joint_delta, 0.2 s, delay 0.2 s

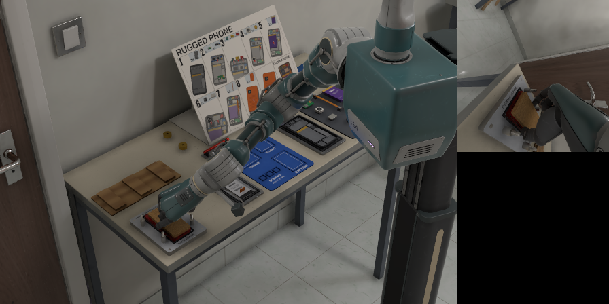R joints 9 42 -38 115 -5 -71 16, 486 -228 36, 20 -54 -82, 93 38 -2, 31, tips 15 15 124, 15 76 125, 6 45 63, -10 43 56, -22 42 51. Torso joints 760. Base. Camera 743 1048 1205, -25 -76 -60, -94 33 -2

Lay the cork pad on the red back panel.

R503504491496498505509485t502512498i501488498m500500500r500500500l501499500 B500500500
